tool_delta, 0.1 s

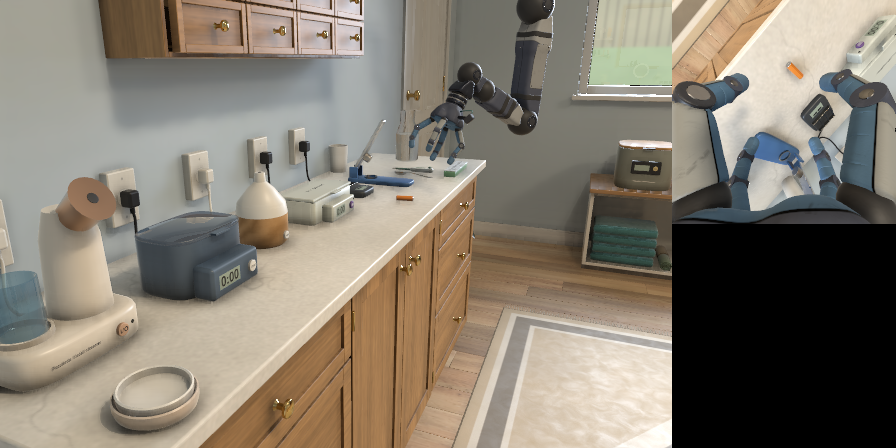R 280 257 1563, -45 87 -23, -86 -34 39, 107, tips 0 -61 147, 62 0 146, 0 61 147, -61 0 147. Base. Camera 389, 0 29 96, 100 1 0

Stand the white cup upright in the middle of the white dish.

R458526487493495514501t500499500i500500500m500500500r500500500 B500500500
